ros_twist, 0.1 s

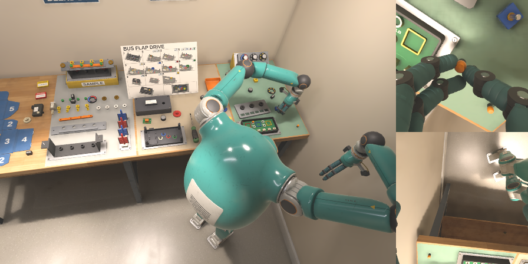R 291 -301 245, 0 0 -100, -93 36 0, 126, tips 0 -75 146, 12 74 147, -12 74 147. L 515 87 83, -7 5 -100, 100 -5 -8, 0, tips 0 9 145, 12 -12 147, -12 -3 144. Base. Camera -530 -185 1217, 43 35 -83, 72 -68 8

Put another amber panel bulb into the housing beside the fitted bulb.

right_twist: {linear: {x: 0.000, y: 0.000, z: 0.000}, angular: {x: 0.00, y: 0.00, z: 0.00}}
right_gripper: {position: 0.126}
right_thumb: {thumb_x: 0.000, thumb_y: 0.000, thumb_z: 0.000}
right_index: {index_x: 0.000, index_y: 0.000, index_z: 0.000}
right_middle: {middle_x: 0.000, middle_y: 0.000, middle_z: 0.000}
left_twist: {linear: {x: -0.197, y: 0.099, z: -0.003}, angular: {x: 0.08, y: 0.09, z: 0.00}}
left_gripper: {position: 0.000}
left_thumb: {thumb_x: 0.000, thumb_y: 0.000, thumb_z: 0.000}
left_index: {index_x: 0.000, index_y: 0.000, index_z: 0.000}
left_middle: {middle_x: 0.000, middle_y: 0.000, middle_z: 0.000}
cmd_vel: {linear: {x: 0.000, y: 0.000}, angular: {z: 0.00}}
